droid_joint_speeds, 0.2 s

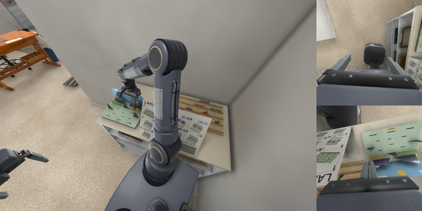R joints 12 15 -8 103 -20 56 73, 405 -376 1035, 0 0 -100, 99 13 0, 2. L joints -30 16 -12 96 -16 76 23, 420 150 1153, 0 0 -100, 0 -100 0, 110. Torso joints 582. Base. Head -58 52. Camera 12 -65 1589, 33 -53 -78, -85 -53 0

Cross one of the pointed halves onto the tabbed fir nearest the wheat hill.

[-0.08, 0.17, 0.06, 0.11, -0.08, -0.21, -0.03, 1.00, 0.00, 0.00, 0.00, 0.00, 0.00, 0.00, 0.00, 0.00, 0.000, 0.000, 0.000, 0.00, 0.00, 0.00]
